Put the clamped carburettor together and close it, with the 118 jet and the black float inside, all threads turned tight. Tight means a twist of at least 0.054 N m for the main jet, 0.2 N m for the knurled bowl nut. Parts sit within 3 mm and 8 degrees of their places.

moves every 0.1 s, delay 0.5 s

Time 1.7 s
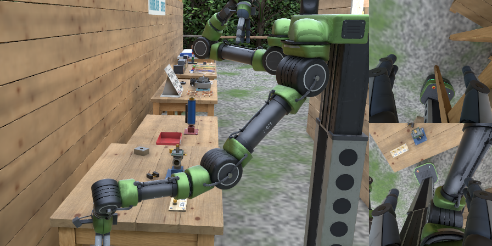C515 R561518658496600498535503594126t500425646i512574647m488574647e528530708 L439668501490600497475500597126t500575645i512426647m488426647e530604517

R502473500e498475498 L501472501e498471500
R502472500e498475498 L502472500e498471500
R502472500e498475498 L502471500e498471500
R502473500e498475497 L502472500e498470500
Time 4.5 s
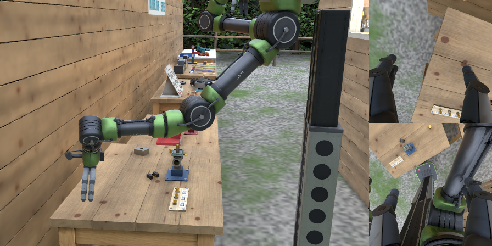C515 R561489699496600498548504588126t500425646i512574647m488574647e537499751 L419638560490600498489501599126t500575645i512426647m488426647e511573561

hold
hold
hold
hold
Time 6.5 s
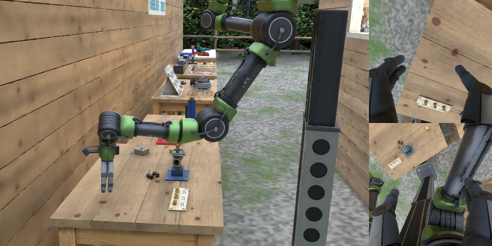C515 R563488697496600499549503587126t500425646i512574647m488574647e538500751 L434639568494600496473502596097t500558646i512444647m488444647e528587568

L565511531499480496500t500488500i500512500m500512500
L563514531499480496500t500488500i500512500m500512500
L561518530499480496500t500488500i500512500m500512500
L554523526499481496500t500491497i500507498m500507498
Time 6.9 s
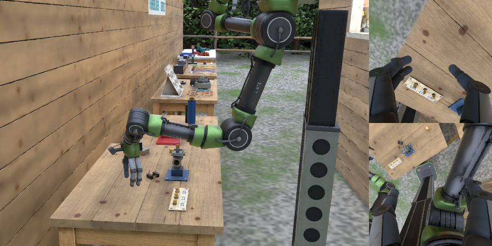C515 R562488697496600499549503587126t500425646i512574647m488574647e537500751 L458641580500600493449506586067t500543646i512458647m488458647e555598575

L545526521499483497500t500496500i500503500m500503500
L530525514499487498500t500493498i500505499m500505499
L518521508499491499500t500485495i500512497m500512497
Lt500498500i500502500m500502500
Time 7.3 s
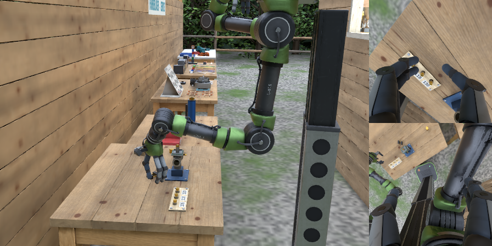C515 R563488697496600499549503587126t500425646i512574647m488574647e537500751 L476644589505600492433509574043t500530646i512470647m488470647e570600577

L504507501500498499500t500505502i500498501m500498501
hold
hold
hold
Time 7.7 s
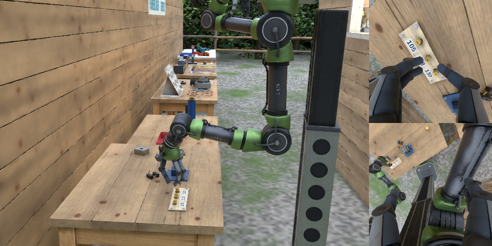C515 R563488697496600499549503587126t500425646i512574647m488574647e537500751 L492653597511599492420513558023t500519644i512479646m488479646e585600574

hold
hold
hold
L501499498
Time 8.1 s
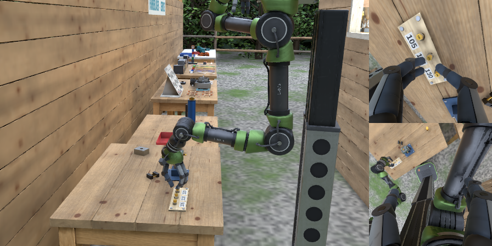C515 R562488697496600499549503587126t500425646i512574647m488574647e537500751 L493655598512599492418514556024t500521645i512480646m488480646e586600574

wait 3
L501506495500499500500t500498500i500502500m500502500
L501513491t500495499i500504499m500504499
L501517491500499501500t500498500i500502500m500502500
L501518494t500494498i500504499m500504499
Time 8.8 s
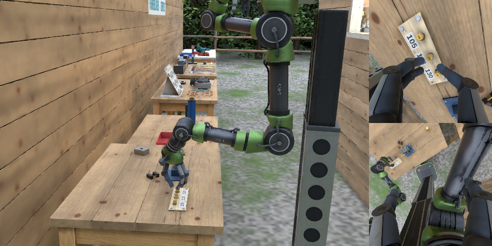C515 R562488697496600499549503587126t500425646i512574647m488574647e537500751 L493655597512599492418514556024t500521645i512480646m488480646e586599574

L501515497t500501500i500499500m500499500
L501513499t500501501i500499501m500499501
L501508499i500499501m500499501
hold
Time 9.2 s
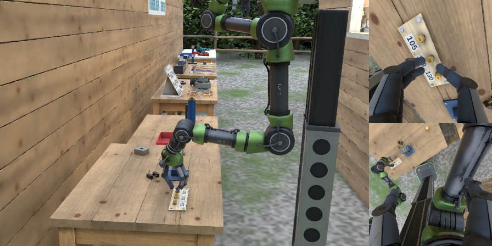C515 R563488697496600499549503587126t500425646i512574647m488574647e537500751 L493658595512599492418514555019t500518645i512482646m488482646e586599574

hold
hold
hold
Lt500495500i500505500m500505500
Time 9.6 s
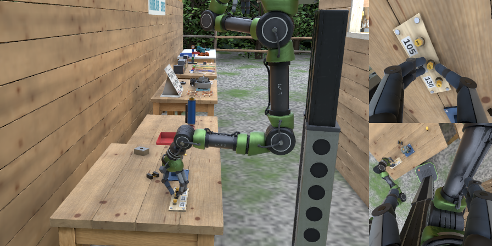C515 R563488697496600499549503587126t500425646i512574647m488574647e537500751 L494663595511599492418514555019t500518645i512482646m488482646e587599574

hold
Lt500494500i500505500m500505500
Lt500494500i500506500m500506500
Lt500494500i500505500m500505500
Lt500500499i500506500m500506500
Lt500501499i500506499m500506499
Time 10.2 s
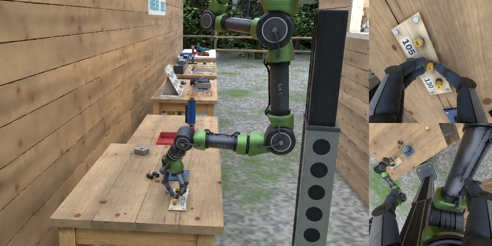C515 R563488697496600499549503587126t500425646i512574647m488574647e537500751 L494663595511599492418514555017t500518646i512483647m488483647e587599574

L501501499t500496498i500501499m500503498
Lt500491498i500502499m500504498
Lt500489497i500503498m500504498
Lm500506498
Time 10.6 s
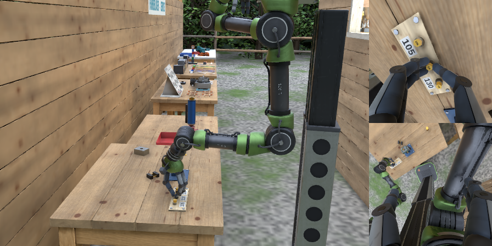C515 R562488697496600499549503587126t500425646i512574647m488574647e537500751 L493663595511599492418514555004t500511646i512491647m488489647e587599574

L501499499i500505498m500508497
L501498499t500491496i500505498m500509496
L501497499
L501495499t500494498i500503499m500507497
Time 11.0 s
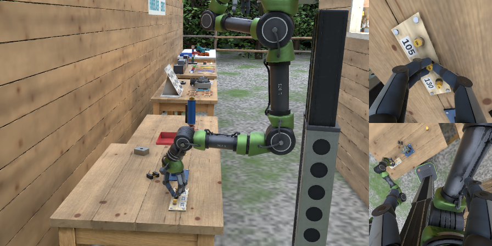C515 R563488697496600499549503587126t500425646i512574647m488574647e537500751 L493663595511599492418514555002t500511646i512493646m488491647e587599574

L501491499
L501484500500502500500t500493498m500505498
L501476502500507500500t500493497
L501466508500512500500
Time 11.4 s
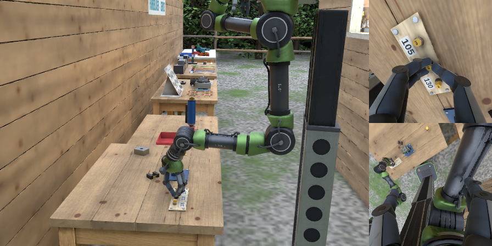C515 R562488697496600499549503587126t500425646i512574647m488574647e537500751 L493663595511599492418514555000t500509645i512494646m488491647e587599574

L501457517500517500500
L501453527500521500500
L501453536500523499500
L502457543500524499500i500504498m500506497
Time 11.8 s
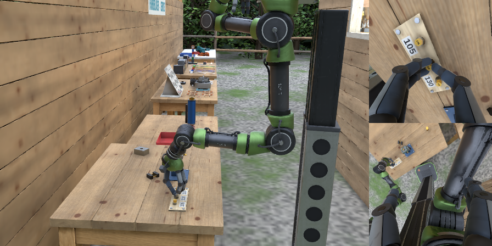C515 R563488697496600499549503587126t500425646i512574647m488574647e537500751 L494661595511599492418514555000t500509646i512493646m488491647e587599574

L501460548501524499500t500493497i500505498m500507497
L502465551501523500500t500492497m500508497
L502468554501523500500
L502472556500523500500
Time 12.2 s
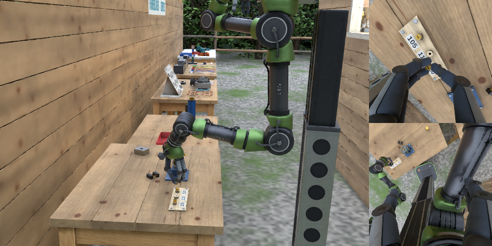C515 R563488697496600499549503587126t500425646i512574647m488574647e537500751 L494647601509599490430514570000t500509645i512493646m488491647e584600574

L501475557500524499500t500493497m500507497
L501479558500524499500t500494497i500504498m500506497
L501481559501524499500
L502486557501523500500t500495498m500505498
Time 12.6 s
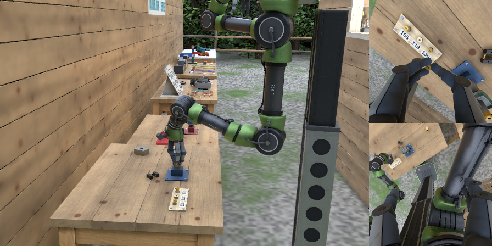C515 R562488697496600499549503587126t500425646i512574647m488574647e537500751 L494634617506599488451514586000t500508645i512493646m488491647e575600577

L502491554501521500500t500494497m500506498
L502498544501517500500t500494498i500503499
L502505530501512500500
L502508516501508500500
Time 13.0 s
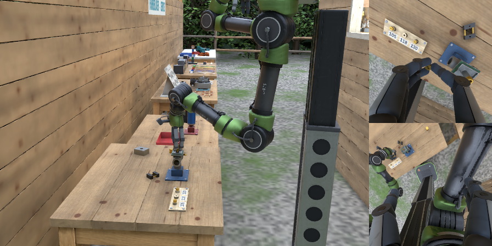C515 R563488697496600499549503587126t500425646i512574647m488574647e537500751 L494627633503599486472515595000t500508645i512493646m488491647e566600582

L501506506
hold
hold
hold
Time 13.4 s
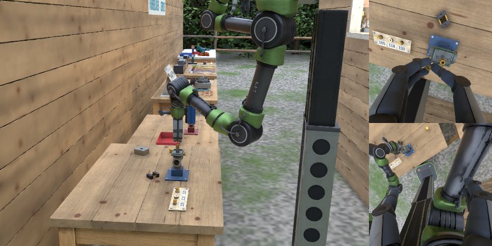C515 R563488697496600499549503587126t500425646i512574647m488574647e537500751 L494624652500599485497515599000t500509645i512493646m488491647e557597592

hold
L501500499
L500500500
L500501501
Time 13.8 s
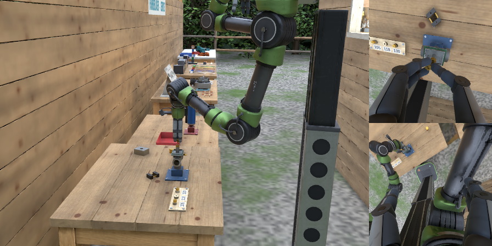C515 R563488697496600499549503587126t500425646i512574647m488574647e537500751 L494626655499599486503514599000t500509645i512493646m488491647e557597592

L499502501
L500504501
L500505500
L501505499
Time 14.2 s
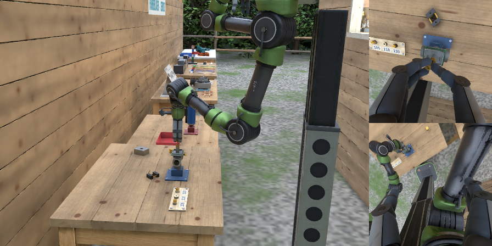C515 R563488697496600499549503587126t500425646i512574647m488574647e537500751 L494626655499599486503514599000t500509645i512493646m488491647e557597592

L501504499
L501503499
L501503499
hold
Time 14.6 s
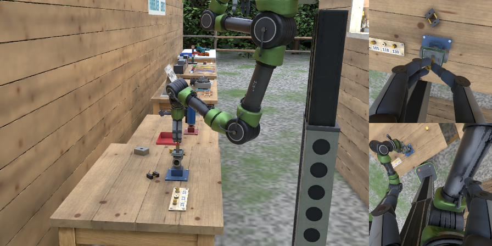C515 R563488697496600499549503587126t500425646i512574647m488574647e537500751 L494627656499599486503514599000t500509645i512493646m488491647e556597592

L501503499
hold
L501504498t500493497i500505498
L501499498m500507498
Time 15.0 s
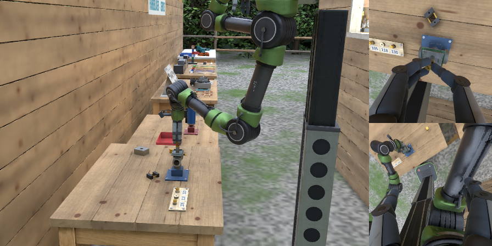C515 R563488697496600499549503587126t500425646i512574647m488574647e537500751 L494629656499599486503514599000t500509645i512493646m488491647e557597592

Li500505498m500507497
L500499498
hold
hold
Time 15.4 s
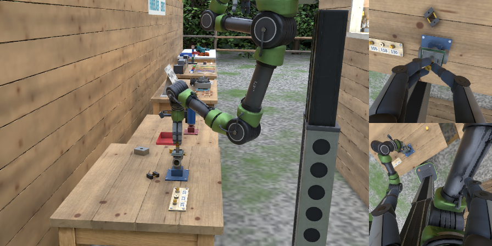C515 R563488697496600499549503587126t500425646i512574647m488574647e537500751 L494629656499599486503514599000t500509645i512493646m488491647e557597592

hold
L501499498t500495498i500503499m500505498
L501498498
L501497498
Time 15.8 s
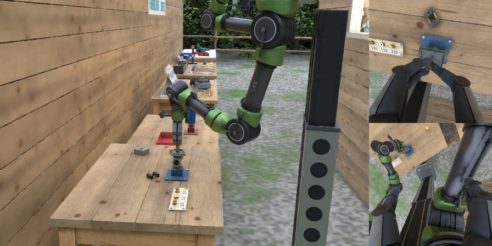C515 R562488697496600499549503587126t500425646i512574647m488574647e537500751 L494629656499599486503514599000t500508645i512494646m488491646e557597592

hold
hold
L501500499
L501501499
L501502499
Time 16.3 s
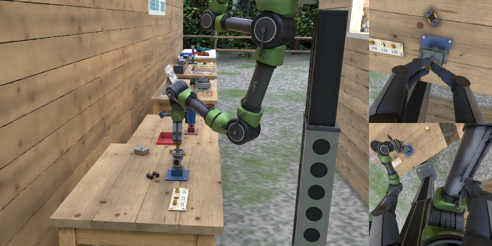C515 R563488697496600499549503587126t500425646i512574647m488574647e537500751 L494629656499599486503514599000t500509645i512493646m488491647e557597592

L501503499
L501503499
L501503498
L501499499t500494497i500505498m500506498
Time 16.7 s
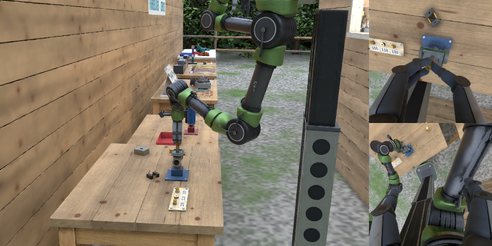C515 R563488697496600499549503587126t500425646i512574647m488574647e537500751 L494629656499599486503514599000t500509645i512493646m488491647e557597592

L501499498t500493497m500507498
hold
hold
hold
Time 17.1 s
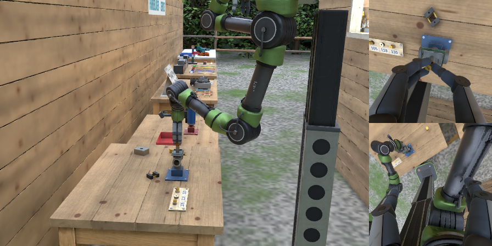C515 R563488697496600499549503587126t500425646i512574647m488574647e537500751 L494629656499599486503514599000t500509645i512493646m488491646e557597592

hold
Lt500495498i500504499m500506498
L501499499
L501498499
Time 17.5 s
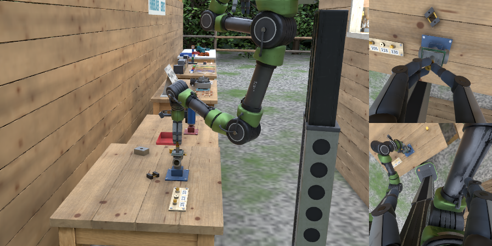C515 R562488697496600499549503587126t500425646i512574647m488574647e537500751 L494629656499599486503514599000t500508645i512493646m488491647e557597592

L501497499
hold
L500499499
L501501499
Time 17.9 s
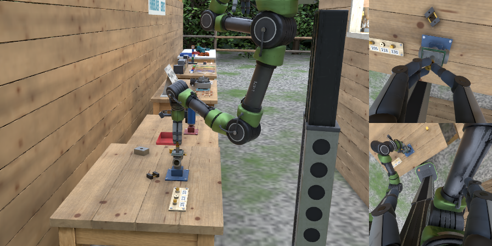C515 R563488697496600499549503587126t500425646i512574647m488574647e537500751 L494629656499599486503514599000t500509645i512493646m488491647e557597592

L501502499
L501502499
L501503499
hold
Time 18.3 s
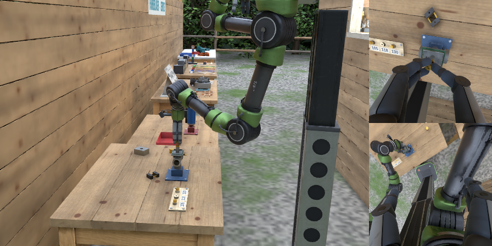C515 R563488697496600499549503587126t500425646i512574647m488574647e537500751 L494629656499599486503514599000t500509645i512493646m488491647e557597592

L501504498
L501499499t500493497i500505497m500507497
L501499498
Li500504498
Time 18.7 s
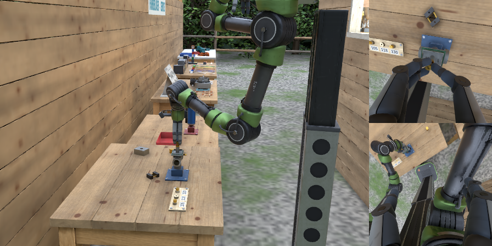C515 R563488697496600499549503587126t500425646i512574647m488574647e537500751 L494629656499599486503514599000t500509645i512494646m488491647e557597592

hold
hold
hold
Lt500495498i500503499m500505498
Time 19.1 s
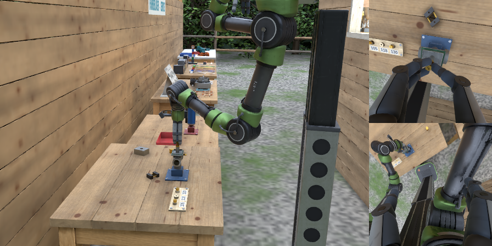C515 R563488697496600499549503587126t500425646i512574647m488574647e537500751 L494629656499599486503514599000t500509645i512494646m488491647e557597592

L500498499
L500497499
L500497500
L500498501
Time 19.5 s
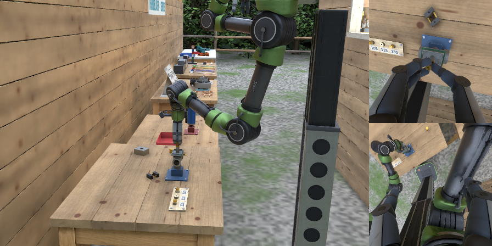C515 R563488697496600499549503587126t500425646i512574647m488574647e537500751 L494629656499599486503514599000t500509645i512494646m488491647e557597592

L501500500
L501501500
L501502499
L501503499
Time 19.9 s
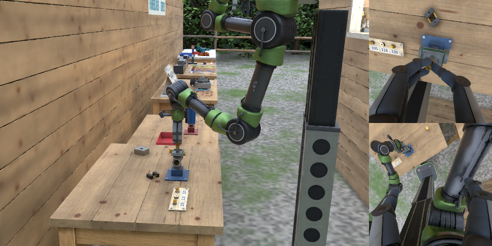C515 R563488697496600499549503587126t500425646i512574647m488574647e537500751 L494629656499599486503514599000t500509645i512493646m488491647e557597592

hold
L501503499
hold
L500502498
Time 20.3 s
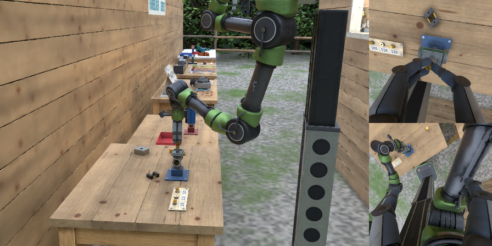C515 R563488697496600499549503587126t500425646i512574647m488574647e537500751 L494629656499599486503514599000t500509645i512493646m488491647e557597592

hold
hold
L501501499500507500500t500494498i500504498m500507497
L501501499500515500500t500493497i500505498
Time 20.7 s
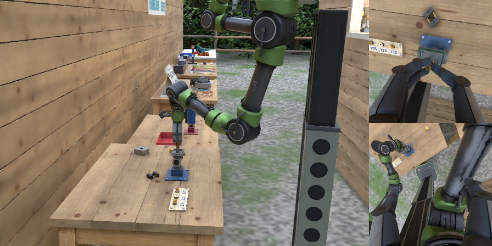C515 R563488697496600499549503587126t500425646i512574647m488574647e537500751 L494630656499599486503514599000t500509645i512493646m488491647e557597592

L501501499500522500500t500491496
L502500498500525500500
L502500498500525500500
L501500498500524500500
L501500498500517500500
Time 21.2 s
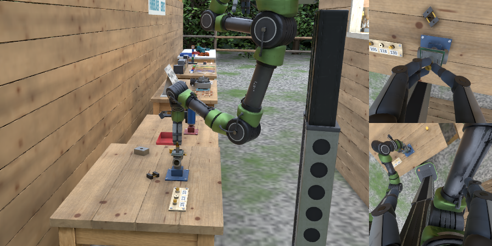C515 R563488697496600499549503587126t500425646i512574647m488574647e537500751 L494630656499599486506514599000t500509645i512493646m488491647e557597592

L501500498500510500500
hold
hold
hold
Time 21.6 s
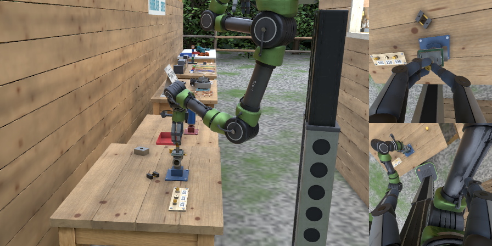C515 R563488697496600499549503587126t500425646i512574647m488574647e537500751 L494630656495599487534514593000t500508645i512493646m488491646e555596593

L497499491500497500500t500492497
L495497485500494500500t500498498i500500499m500502498
L495497483500492500500t500507500i500490501m500492500
L497498485499491500500t500511499i500483501m500485501
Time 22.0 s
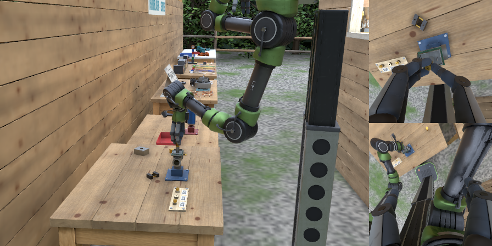C515 R563488697496600499549503587126t500425646i512574647m488574647e537500751 L495630656494599487542514590000t500508645i512493646m488491646e554596594

L500500487499490500500t500508499m500485502
L504500488500490500500t500504499i500491501m500491501
L508501487500490500500t500501499m500496500
L512501487500490500500t500498499i500498500
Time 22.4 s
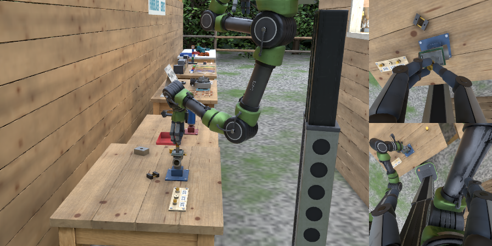C515 R563488698496600499549503587126t500425646i512574647m488574647e537500751 L494629655494599487538514591007t500516647i512493645m488492645e555596593

L513501497499491500500t500495499
L511500509500491500500t500493499
L498499518500491500500t500493499
L484499519500490500500t500497500
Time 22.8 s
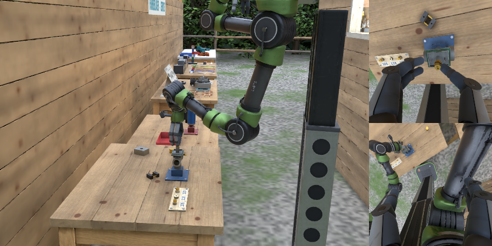C515 R562488697496600499549503587126t500425646i512574647m488574647e537500751 L494629651496599487528514595035t500530646i512478647m488478647e557597591

L476499506500490500500t500500501
L477499493500490500500t500501500
L490500486500491500500t500501500
L505499487500491501500
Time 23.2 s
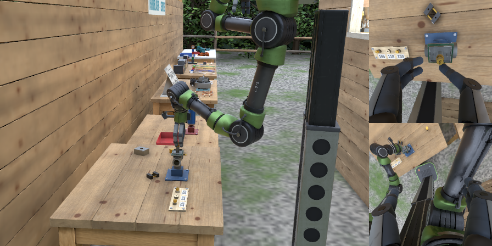C515 R563488697496600499549503587126t500425646i512574647m488574647e537500751 L497630652497599486519514597030t500524645i512477646m488477647e559598590

L516499491500493501500
L520499494500495501500
L520500493500497500500
L519501491t500495499
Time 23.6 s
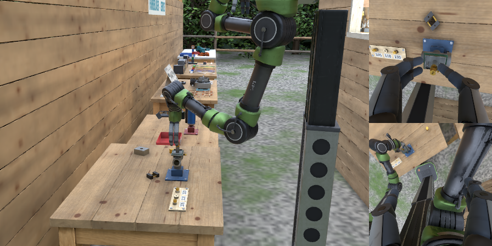C515 R562488697496600499549503587126t500425646i512574647m488574647e537500751 L490630654499599486509514599029t500524645i512477646m488477647e555596593

L515501499t500493499
L509500509t500492499
L494500516t500493499
L480500516t500498500
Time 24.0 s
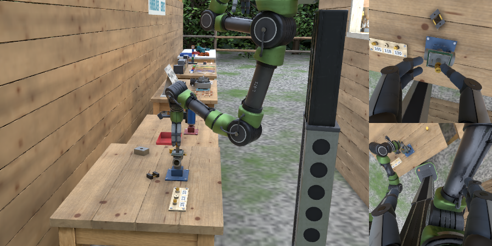C515 R562488697496600499549503587126t500425646i512574647m488574647e537500751 L494629651499599486501514599035t500529646i512477646m488477647e559598589

L474499504t500501500
L477499490t500502500
L491499485t500502500
L505499487
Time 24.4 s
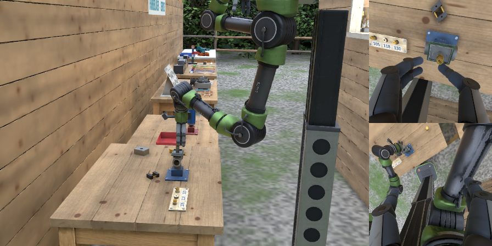C515 R563488697496600499549503587126t500425646i512574647m488574647e537500751 L498630653500599486500514599028t500522645i512477646m488477647e560598589

L515499492
L519499495
L520500494
L519501491t500495499
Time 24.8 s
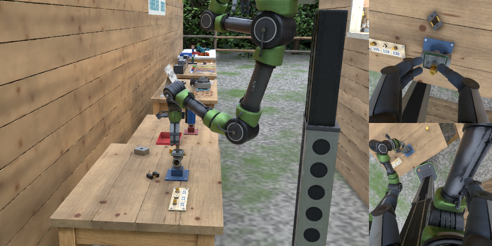C515 R562488698496600499549503587126t500425646i512574647m488574647e537500751 L490630653500599485500515599029t500523645i512477646m488477647e556597592

L516501498t500493499
L509500509t500492499
L494500516t500493499
L480500516t500498499
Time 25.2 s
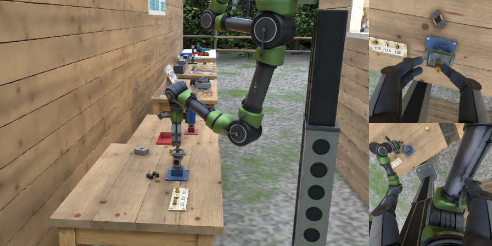C515 R562488697496600499549503587126t500425646i512574647m488574647e537500751 L494629651499599486500514599035t500529646i512477646m488477647e558598590

L474499504t500501500
L477499491t500502500
L491499485
L505499487t500501500
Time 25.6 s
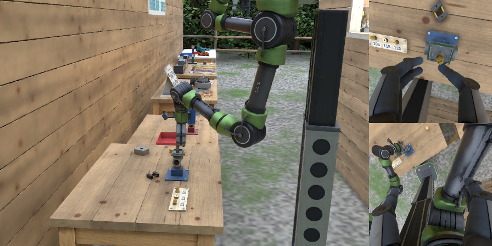C515 R563488697496600499549503587126t500425646i512574647m488574647e537500751 L498630652500599486500514599029t500523646i512477646m488477647e561598588

L515499492
L519499495
L519500493t500499500
L519501491
